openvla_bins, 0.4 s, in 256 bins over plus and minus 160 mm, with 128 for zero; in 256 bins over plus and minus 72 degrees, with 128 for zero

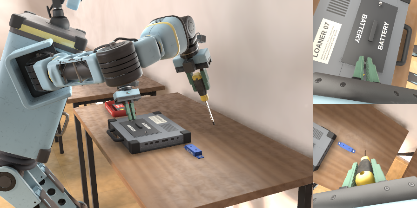R 148 -58 1257, 35 83 44, 87 -11 -48, 33. L -108 59 1685, 24 96 -16, -89 15 -42, 8. Base. Camera 584, -5 -96 -28

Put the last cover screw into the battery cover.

128 128 128 128 128 128 0 129 129 128 128 127 128 0 128 128 128
